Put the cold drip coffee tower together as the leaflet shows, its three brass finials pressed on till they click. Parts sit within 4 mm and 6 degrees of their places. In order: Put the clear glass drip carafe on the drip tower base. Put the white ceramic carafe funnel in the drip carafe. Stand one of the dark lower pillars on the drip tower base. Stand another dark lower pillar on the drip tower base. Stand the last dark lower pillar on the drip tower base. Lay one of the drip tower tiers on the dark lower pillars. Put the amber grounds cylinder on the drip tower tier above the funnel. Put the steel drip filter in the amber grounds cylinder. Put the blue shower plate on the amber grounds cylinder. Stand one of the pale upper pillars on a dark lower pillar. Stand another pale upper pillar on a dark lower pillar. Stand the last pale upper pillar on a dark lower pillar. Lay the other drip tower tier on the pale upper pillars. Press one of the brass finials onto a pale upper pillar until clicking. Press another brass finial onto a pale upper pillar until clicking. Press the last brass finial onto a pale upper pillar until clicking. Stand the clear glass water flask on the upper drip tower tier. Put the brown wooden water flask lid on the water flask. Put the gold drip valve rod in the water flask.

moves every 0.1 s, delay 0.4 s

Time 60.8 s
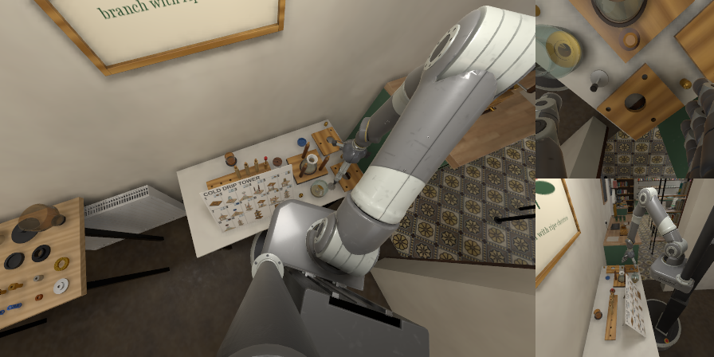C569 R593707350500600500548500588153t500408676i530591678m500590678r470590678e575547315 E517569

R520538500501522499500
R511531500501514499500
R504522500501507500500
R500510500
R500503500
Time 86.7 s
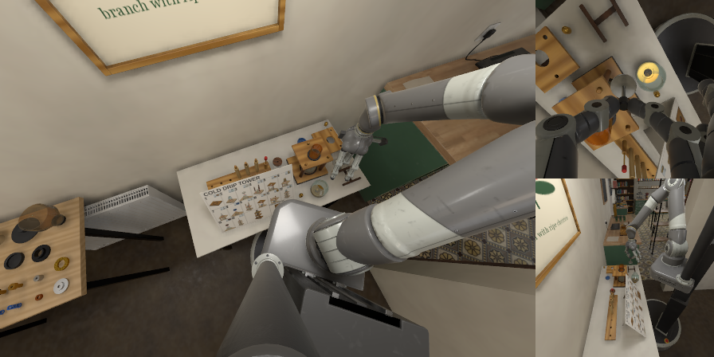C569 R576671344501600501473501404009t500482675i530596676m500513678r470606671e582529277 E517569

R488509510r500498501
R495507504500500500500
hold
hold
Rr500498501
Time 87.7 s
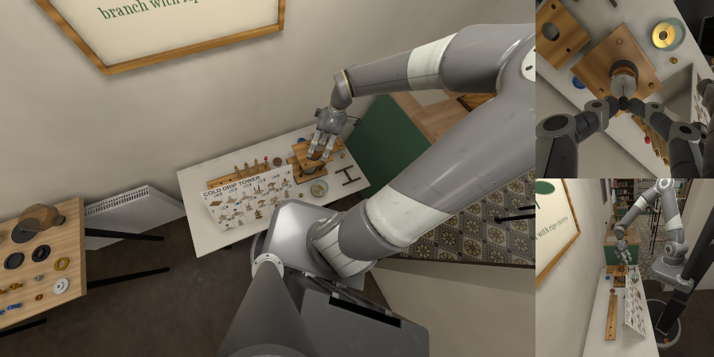C569 R556667361500600500465500406009t500482675i530595676m500513678r470600674e578533291 E517569

R499505500
R499505500
R500505500
R501505500
R501505499
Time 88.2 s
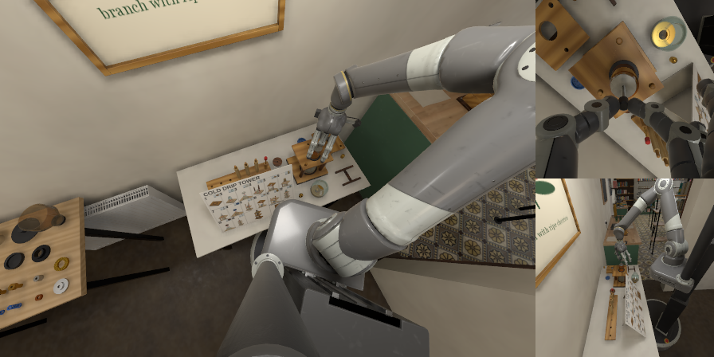C569 R556669361499600499465499406009t500482675i530595676m500513678r470599675e579534292 E517569

R500506499
R500506500
R500505500
R500505500
R500505500
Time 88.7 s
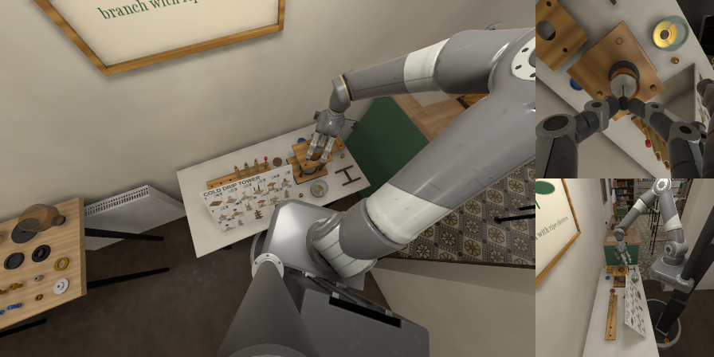C569 R556672361499600499465499406009t500482675i530595676m500513678r470599675e580535294 E517569

R500505500
R500505500
R500505500
R500505500
R500505500
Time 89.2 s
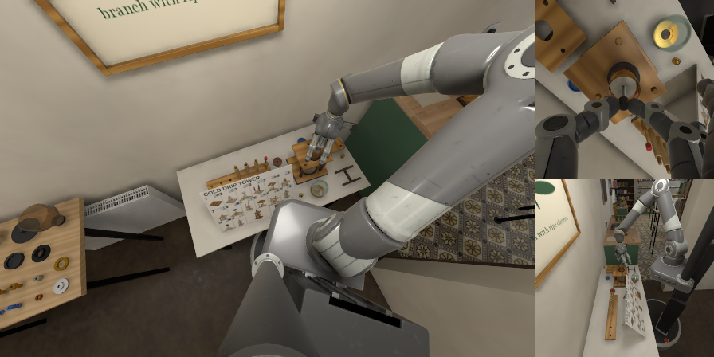C569 R556675361499600499465499406009t500482675i530595676m500513678r470599675e581537296 E517569

R500505500
R500505500
R500505499
R500505499
R500505500
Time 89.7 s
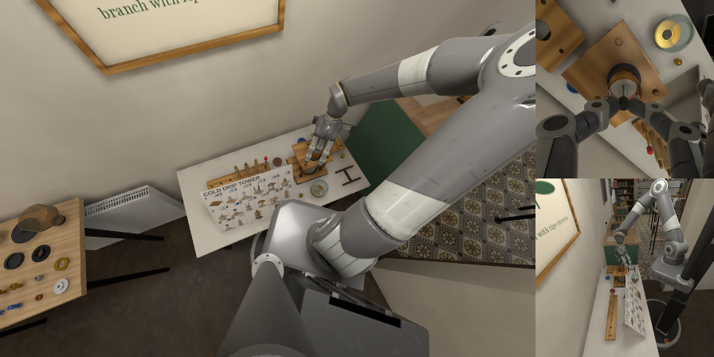C569 R556678361499600499465499406009t500482675i530595676m500513678r470599675e581538298 E517569

R500506500
R500506500
R500505500
R500504500
hold
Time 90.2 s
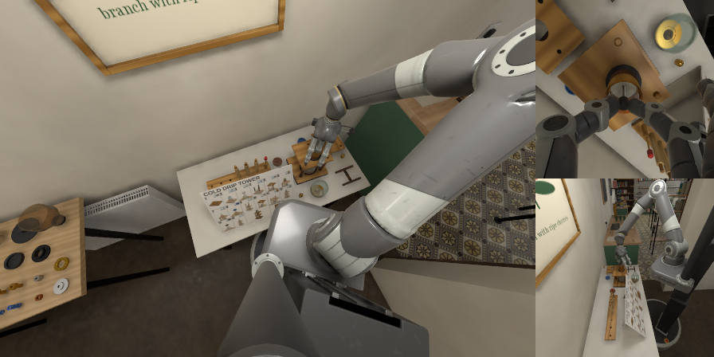C569 R556681361499600499465499406009t500482675i530595676m500513678r470599675e582540300 E517569

R500501500
R500500500
hold
Rt500507497m500490496r500499500
Rt500502499m500496499
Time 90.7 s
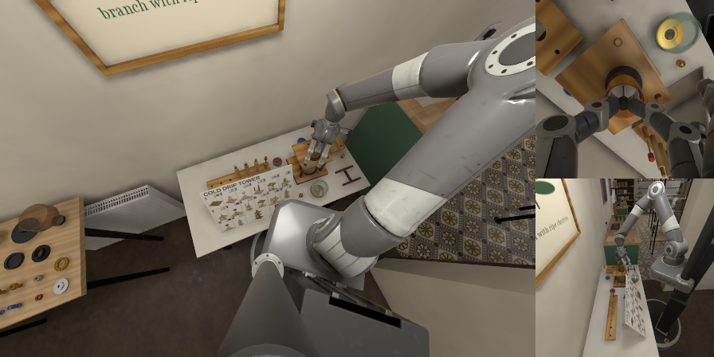C569 R556684361499600499465499406009t500482675i530595676m500513678r470599675e582541302 E517569

R500499500t500499500m500501500r500501500
Rt500498500m500502500
Rt500496500m500503499
Rt500495500m500503499
R500499500t500493500i500514493m500507500r500511493
R500495500t500492501i500517491r500516489
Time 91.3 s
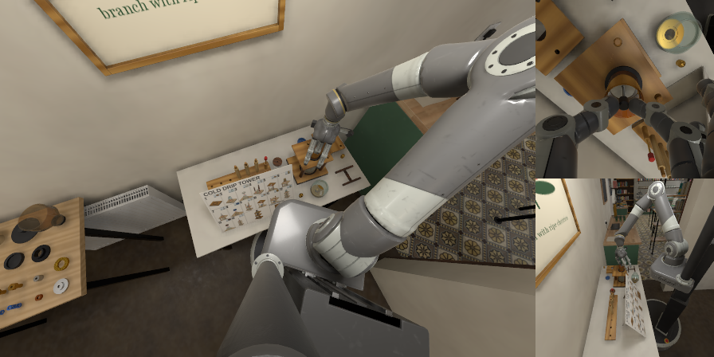C569 R556684361499600499465499406011t500481675i530595676m500515678r470600675e582541302 E517569

R500490500t500493501i500516490
R500486500t500496500i500516489r500513490
R500486500t500502500i500513491r500510492
R500492500i500509493r500508494
hold
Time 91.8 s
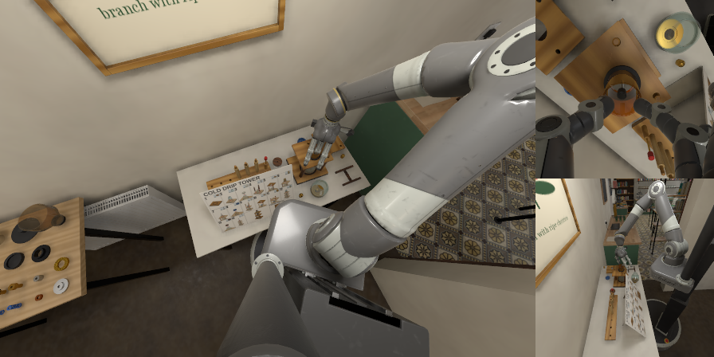C569 R556682361499600499465499406025t500473676i530608669m500522678r470611667e582540301 E517569

Ri500503498r500502498
hold
R500499501t500496500m500505500
R500495505500502499500t500487500m500513500
R499493511500506499500t500480500m500521500
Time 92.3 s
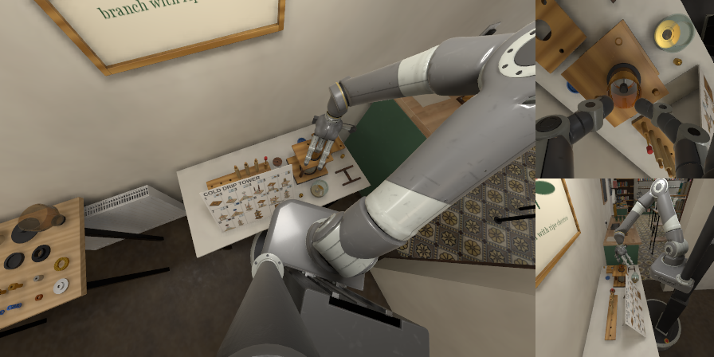C569 R556678361499600499465499406026t500474676i530623659m500523678r470624657e581538298 E517569

R496500525499512499500t500481500m500519500
R495511537499519498500
R495521544499524498500m500505500
R494525545499526497500
R495527542499527497500
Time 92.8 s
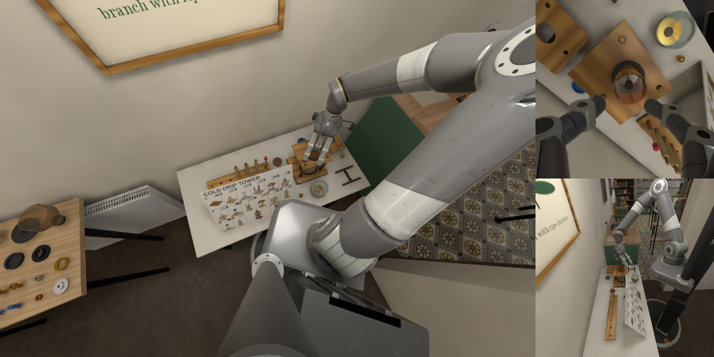C569 R555676365500600499458499409055t500461676i530625657m500539678r470625657e580538299 E517569

R495529539499528497500
R496533534499528498500
R497537531499528498500
R498540526499528498500
R498543522499527499500
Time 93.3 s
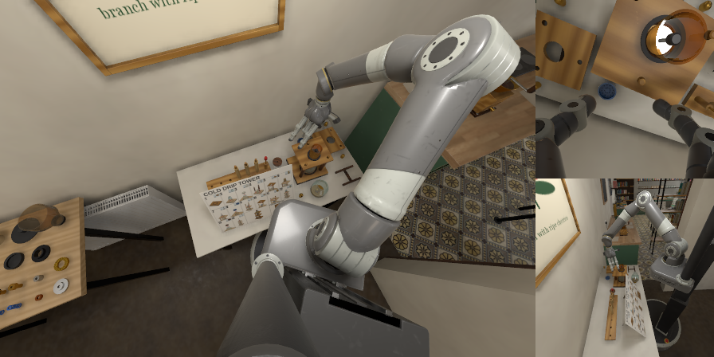C569 R553688388503600494421498439071t500452676i530625657m500546678r470625657e576552319 E517569

R499547517499527499500
R499550514499527499500
R499549510499525500500
R500545506500521500500
R501534503501513500500
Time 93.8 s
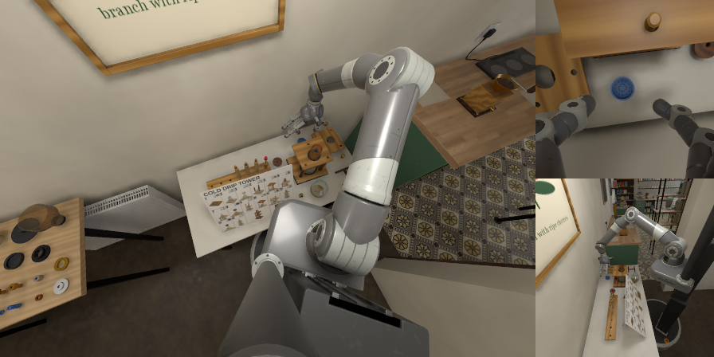C569 R551710403501599488401499488071t500452676i530625657m500546678r470625657e569574337 E517569

R501522501501506500500
R501511500
hold
hold
hold
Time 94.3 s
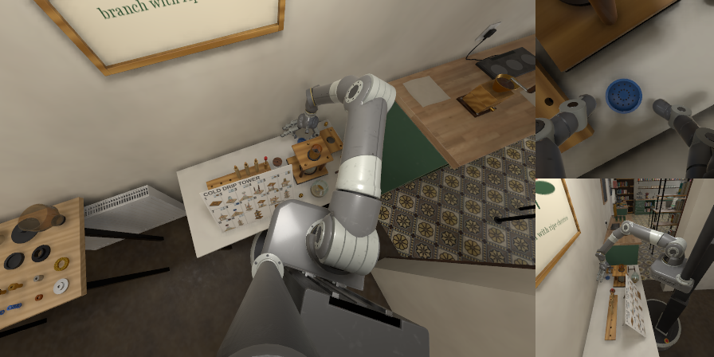C569 R550733407497599486403500525071t500452676i530625657m500546678r470625657e566596345 E517569

R500505500
R500510500
R501513500
R501512500
R500511500
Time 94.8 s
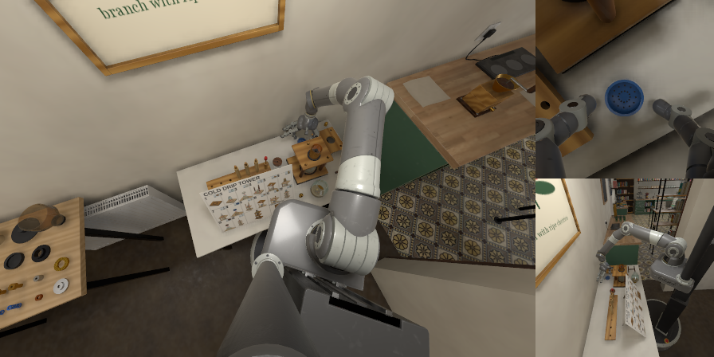C569 R551735407497599487403500525071t500452676i530625657m500546678r470625657e566598345 E517569

R500509500
R500506500
hold
hold
hold
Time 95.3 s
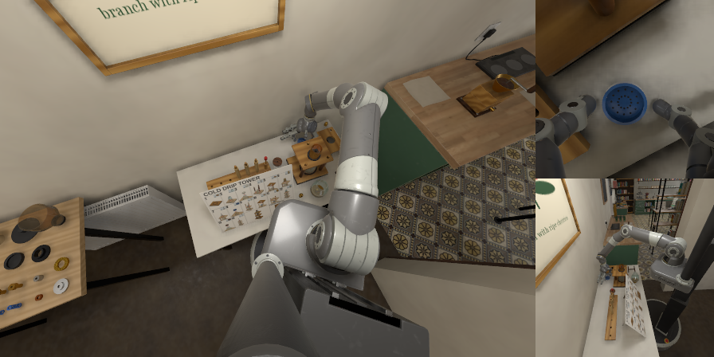C569 R551741407497599487403500525071t500452676i530625657m500546678r470625657e565603346 E517569

Rt500508500m500492500
Rt500512500m500488500
Rt500512500m500488500
Rt500502500m500498500
Rt500504499i500497503m500492498r500497503
Rt500508498i500493506m500485496r500493506
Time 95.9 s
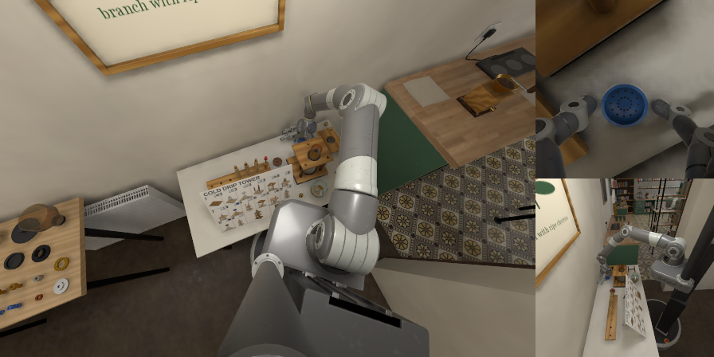C569 R551742407497599487403500525064t500455676i530625657m500542678r470625657e565605346 E517569

Rt500511497i500493506m500482495r500493506
Ri500492506m500483496r500492506
R500495500t500513497i500492506m500482496r500492506
R500487500t500512498i500492506r500492506
R500474499i500492505r500492505
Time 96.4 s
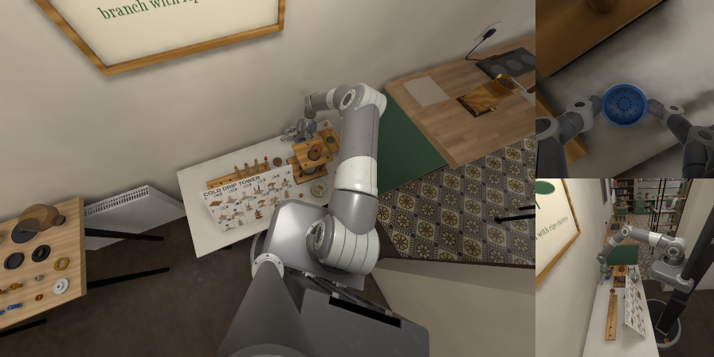C569 R551742407497599487403500525052t500461676i530620661m500536678r470620661e565605346 E517569

R500460498i500492505r500492505e508469493
R501448497i500492505r500492505e509460489
R501442495i500492505r500492505e505455486
R501440491499502500500i500493504r500493504e503453483
R501440488499505501500e503452480
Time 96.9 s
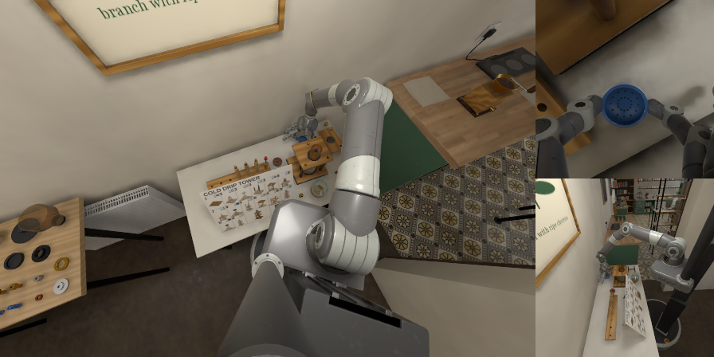C569 R551734406497599487403500525052t500461676i530608669m500536678r470608669e566599345 E517569

R502443485499513501500e503454477
R503450481499522500500e503458475
R503459477498528500500e502461474
R503464475499530501500
R504471471499530501500
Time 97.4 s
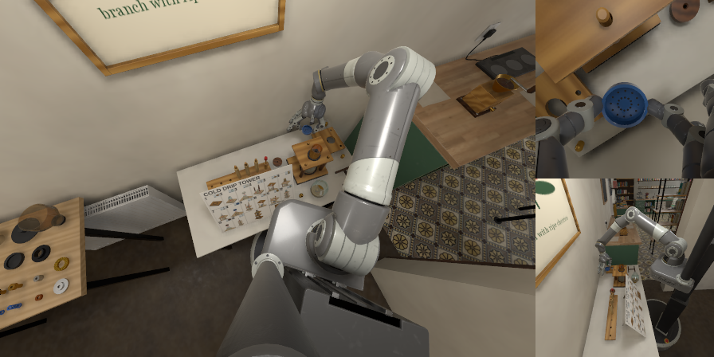C569 R551703402496599488405500531052t500461676i530598675m500536678r470598675e569574337 E517569

R505478466499530500500
R505483462499529500500
R505487459499529501500
R506491458499528501500
R506495457499526500500
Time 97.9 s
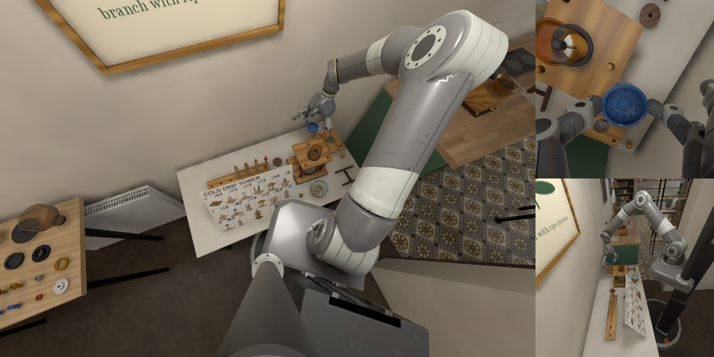C569 R553683388490599492434499575052t500461676i530598675m500536678r470598675e570552321 E517569

R504500464499518500500
R502507477499508500500
R502509489
R501505496
hold
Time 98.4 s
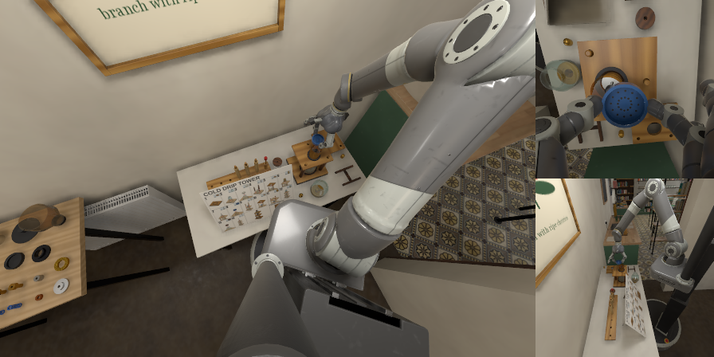C569 R556677366487599498480499598052t500461676i530598675m500536678r470598675e567535304 E517569

hold
hold
R500501501
R500503501
R500504501
